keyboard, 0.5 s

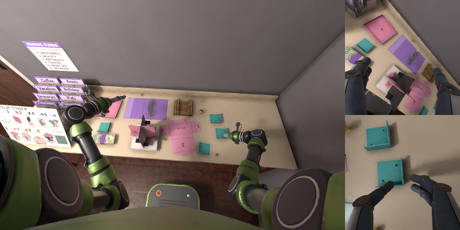R 390 946 388, 2 90 43, 100 0 -5, 34, tips 0 -26 146, 12 25 147, -12 25 147. L -321 666 443, 3 83 55, 80 -35 49, 126, tips 0 75 145, 12 -74 147, -12 -74 147. Base. Camera 1006, 0 87 50, 100 0 0

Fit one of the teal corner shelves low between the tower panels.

R> f26 w13 x11 thumb 0 7 -1 index 0 -5 0 middle 0 -5 0
